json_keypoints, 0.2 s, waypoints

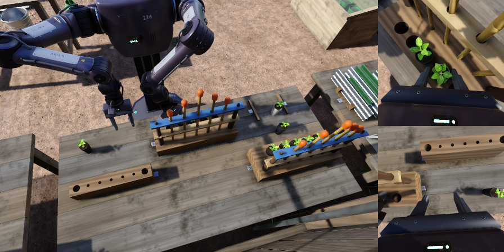R 430 -169 931, 34 0 -94, 0 -100 0, 63. L 431 92 828, 36 38 -85, 71 -71 -1, 52. Base. Camera 944 -15 1780, -46 13 -88, 26 97 1
{"right": {"points": [388.4, -169.0, 1043.9, 429.8, -127.0, 931.3, 429.7, -210.5, 931.1]}, "left": {"points": [387.3, 47.3, 930.1, 456.7, 66.7, 827.5, 405.5, 118.0, 828.2]}, "base": [0.0, 0.0, 0.000]}

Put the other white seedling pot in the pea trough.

{"right": {"points": [387.1, -169.0, 1043.7, 429.0, -127.2, 931.3, 429.8, -210.6, 931.5]}, "left": {"points": [387.7, 48.3, 930.8, 457.1, 67.5, 828.2, 405.8, 118.7, 828.7]}, "base": [0.9, 0.1, 0.000]}
